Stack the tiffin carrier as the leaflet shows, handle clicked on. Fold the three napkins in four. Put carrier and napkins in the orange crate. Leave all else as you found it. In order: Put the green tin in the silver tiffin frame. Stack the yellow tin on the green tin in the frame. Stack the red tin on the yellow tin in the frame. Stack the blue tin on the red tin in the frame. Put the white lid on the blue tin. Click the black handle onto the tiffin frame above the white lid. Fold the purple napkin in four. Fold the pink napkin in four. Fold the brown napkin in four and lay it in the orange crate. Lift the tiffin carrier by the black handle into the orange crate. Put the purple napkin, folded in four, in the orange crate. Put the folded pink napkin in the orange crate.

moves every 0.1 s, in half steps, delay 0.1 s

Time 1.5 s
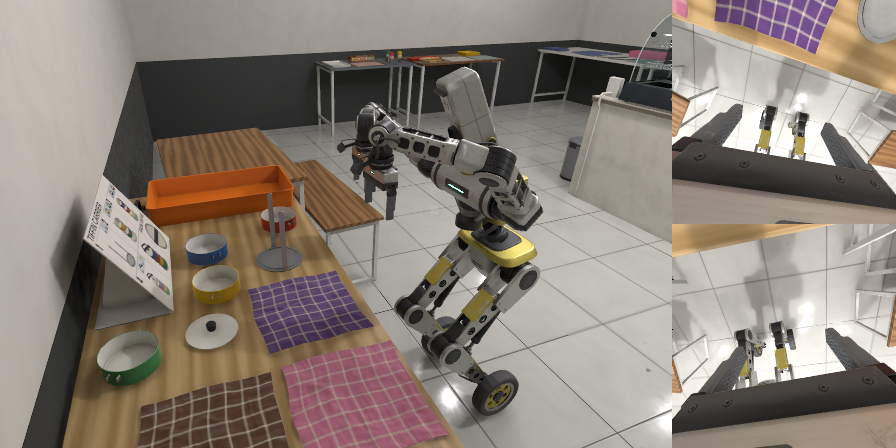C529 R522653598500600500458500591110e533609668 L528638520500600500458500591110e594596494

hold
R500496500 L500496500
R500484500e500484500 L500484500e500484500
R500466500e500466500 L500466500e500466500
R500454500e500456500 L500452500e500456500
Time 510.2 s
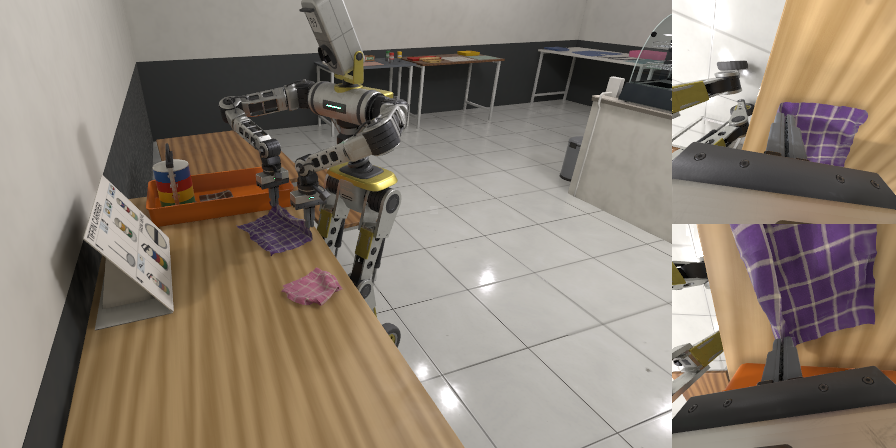C529 R440678610500600500419501441002e396603664 L475677567500600501412500453002e528589531

R478500490500498500500 L478500490500494500500
R471502487500496500500 L471500487500494500500
R470506488500496500500 L469504486499494498500
R469506486 L465508483500492500500
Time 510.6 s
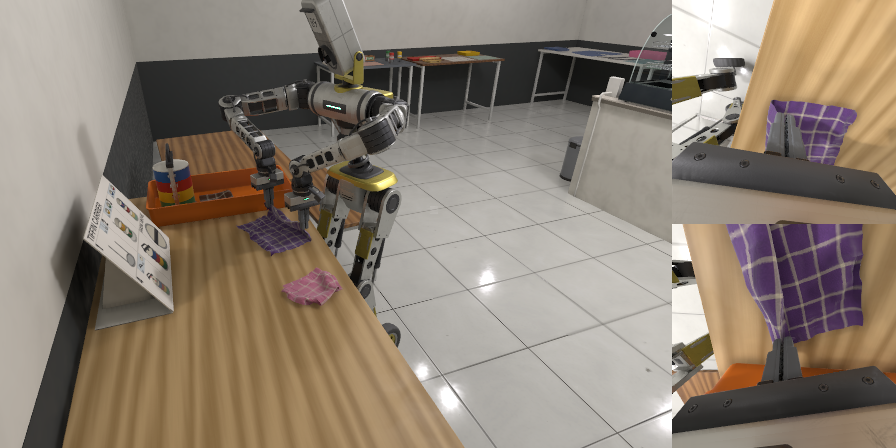C529 R435679608500600500420501440002e396601665 L469678564500600500414500449002e525589532

R469510483500498500500 L467510482500492500500
R472514479 L469514479498492501500
R475516480 L472516479498494501500
R476518482 L474520478500494500500
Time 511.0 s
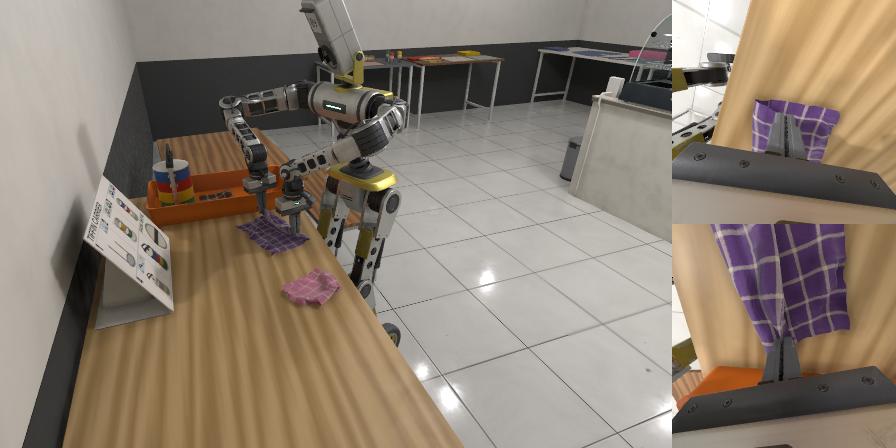C529 R428681604501600500421501439002e396602665 L463680560500600500417500444002e521591533

R476520482 L475520480500494500500
R476522482 L475524480500492500500
R478524483 L475524480501492502500
R478524483 L476526482
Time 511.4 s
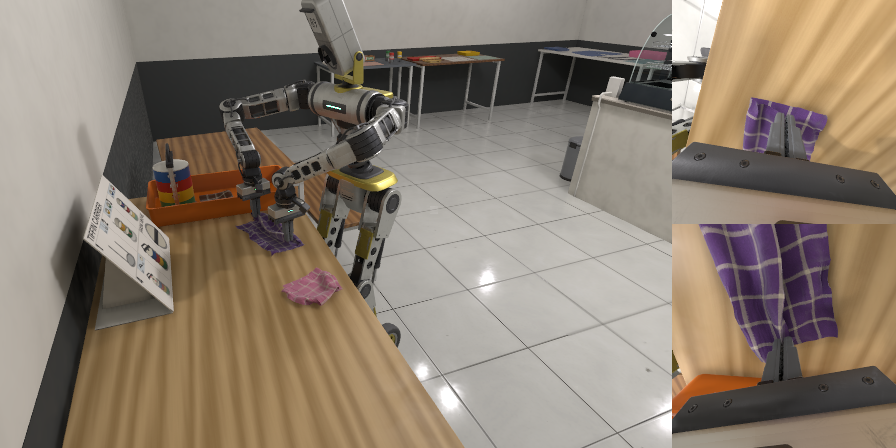C529 R423685600501600500421501439002e397604663 L457685556500600500420500440002e517595535

R478522483 L478524483498498501500
R480520486 L480522486
R484516488 L483518487
R488512491 L488514491
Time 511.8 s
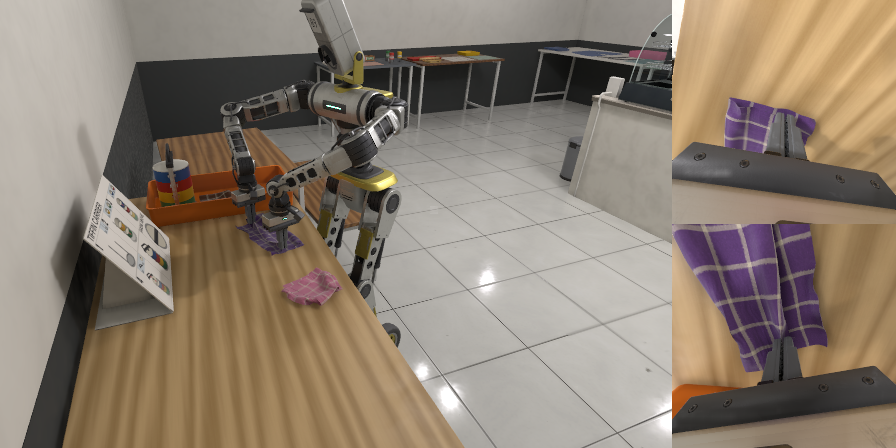C529 R419690597501600500421501439002e398607660 L453690552500600500421500438002e514599536

R492508493 L492508493e491502505
L495504496e495500503
R497502499 L499502498500498500500e498498501
hold
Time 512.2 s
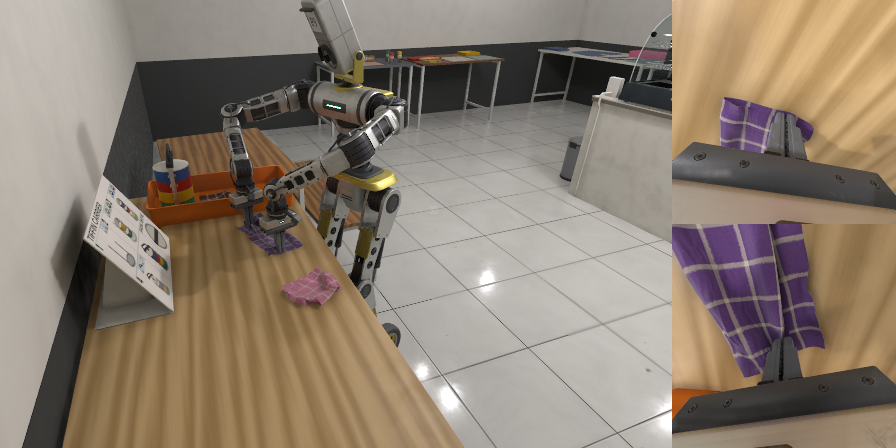C529 R417691596501600500421501439002e399608659 L451691551500600500421500438002e512600537

L499500498500500500500
hold
L500500500
R499500498 L500500500
R495502491500498500500 L497502495500498500500
R490506483500496500500 L494504490500496500500
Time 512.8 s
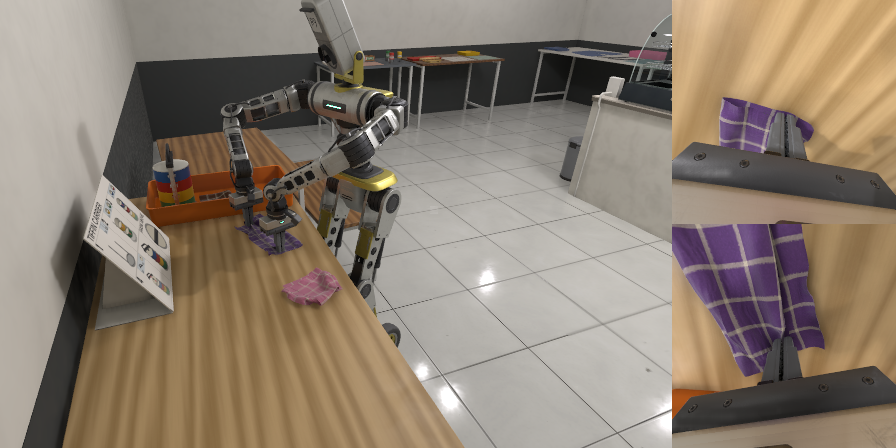C529 R417691595501600500421501439002e399608659 L451691551500600500421500438002e512600537

R492508486 L494506494
R496508493500498500511 L496506498500500500510
R495504496 L496504498500500500500
R493504495500500500515 L494502494500500500508
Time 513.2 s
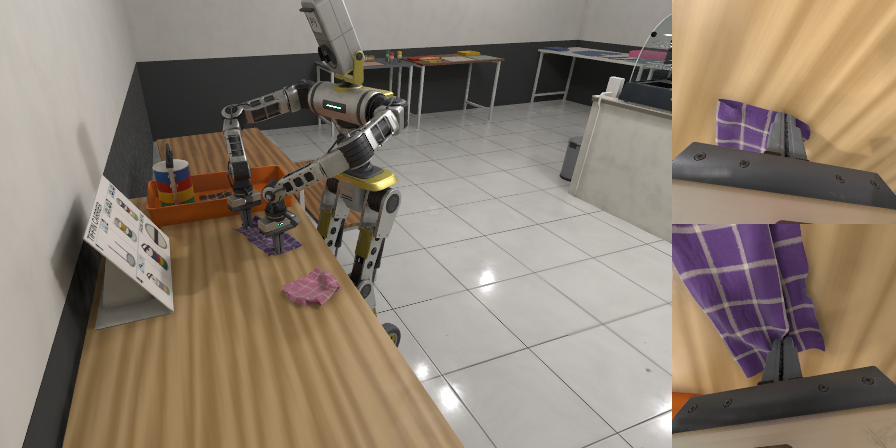C529 R416692593501600500422501437006e400609657 L450692550500600500422500437012e511601538

R492504493 L492502493
R492504493500500500509 L491502492500500500508
R492504493 L492502493
R490504494500500500509 L493502492500500500508
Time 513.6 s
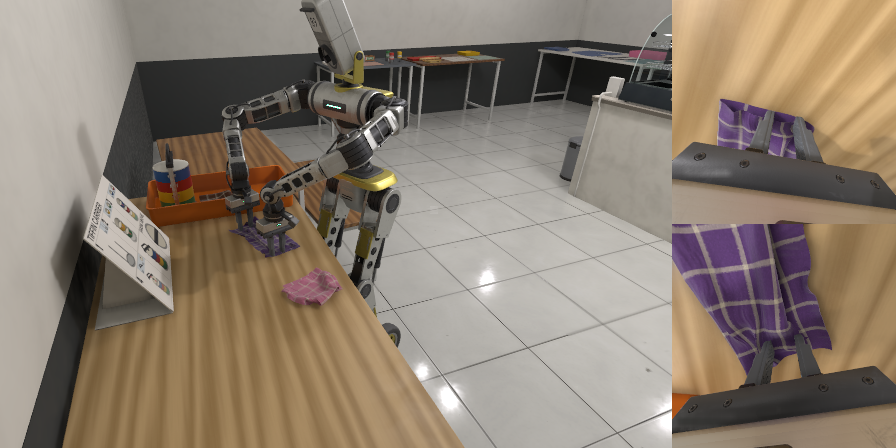C529 R415692592500600500422500437030e400609656 L448692548500600500422500437028e510602538

R490504494 L493502492
R490504494 L494502494
L495502496
hold
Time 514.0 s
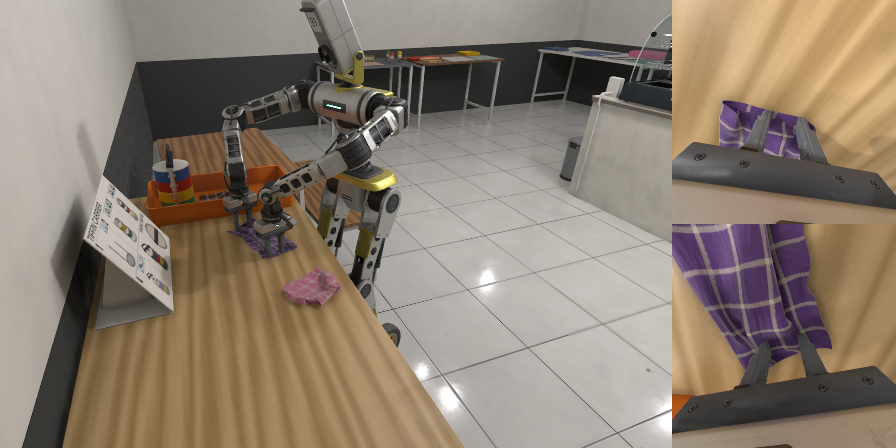C529 R413692590500600500422500437038e401609656 L447692547500600500422500437035e510602539

hold
hold
R500496500 L500494500
R500488500 L500484500
R499476498e496482500 L498472501
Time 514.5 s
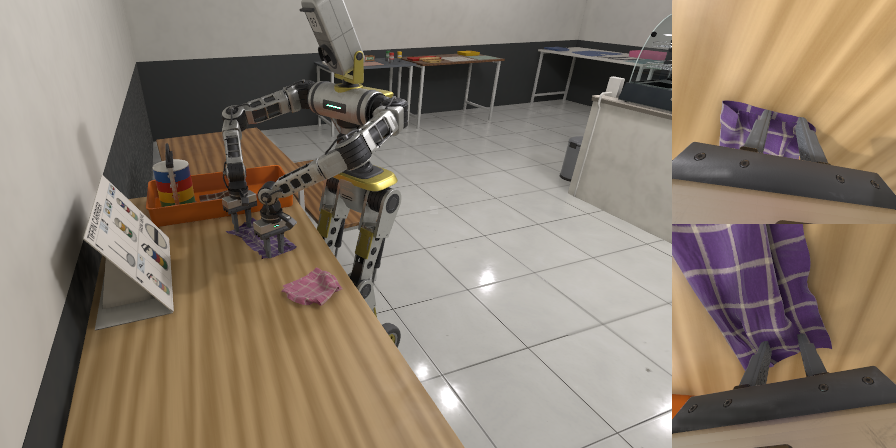C529 R413692590500600500422500437039e400609656 L447692547500600500422500437036e510602539

R500468500e494476501 L498468501
R500476500 L500478500
hold
hold
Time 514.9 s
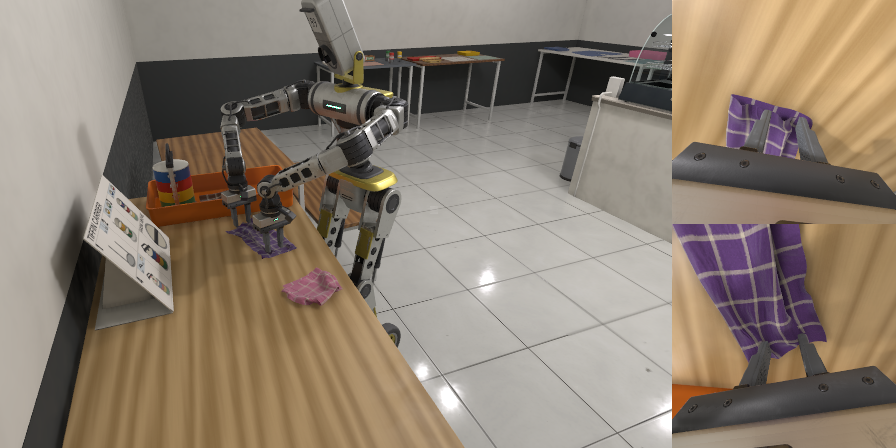C529 R413687590500600500423500437039e399606656 L447687547500600500422500437036e511599538

hold
R499500498500496500500 L499500503500504500500
R500500496500492500500 L501498506500508500500
R499498494500486500500 L501498509500514500500
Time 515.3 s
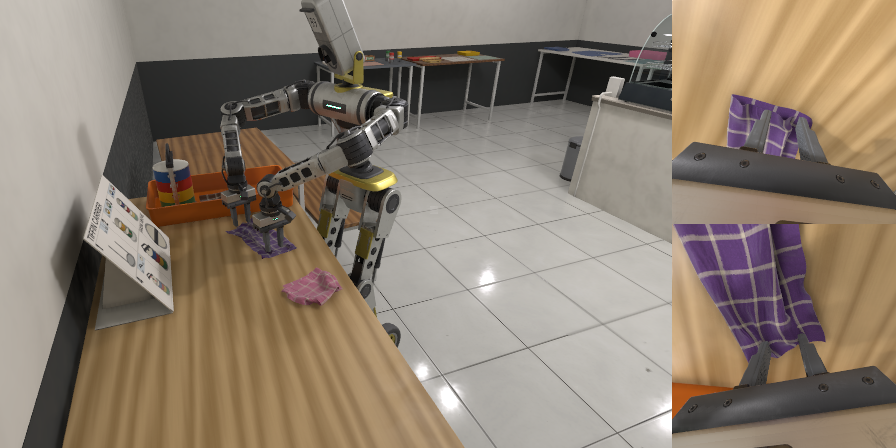C529 R412687590500600500424500435039e400606656 L447686547500600500421500438036e511599538

R499496491500480500500 L502496511500518500500
R500496488500474500500 L502496515500524500500e498488501
R499496487500472500500 L504496519500528500500
R499496487500470500500 L505496520500530500500
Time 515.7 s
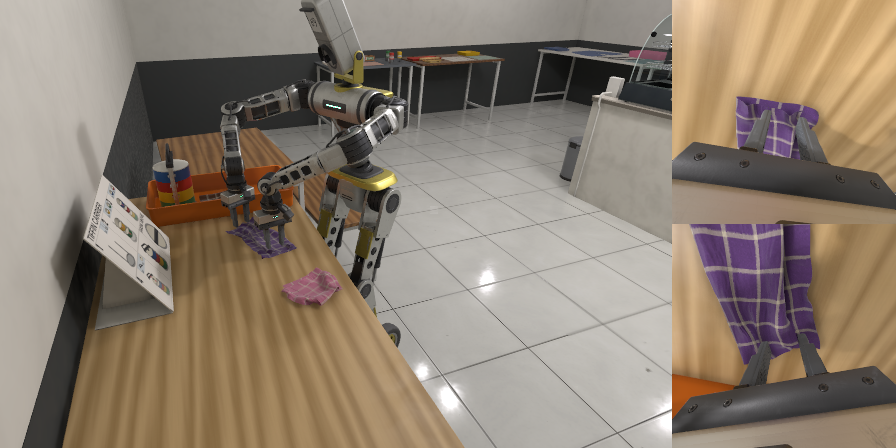C529 R412686588501600500433500426039e400605654 L447686549500600500414500448036e511598538

R499496487500468500500 L504496519500530500503
R498496485500468500500 L504494519500530500500
R498496485500470500500 L504494519500530500500
R499496487500470500500 L502494520500530500500
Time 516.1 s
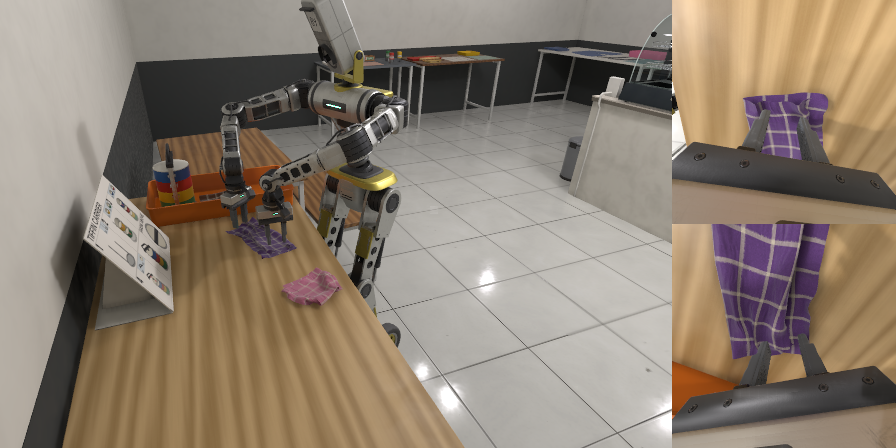C529 R412685585501600500454501411039e401605652 L448685554500600500404500471039e510597538

R497496488500468500500 L502494520500530500500
R498494485500468500500 L503496521500530500500
R498494485500470500500 L504496519500530500500
R499496487498470501500 L504496519502530499500
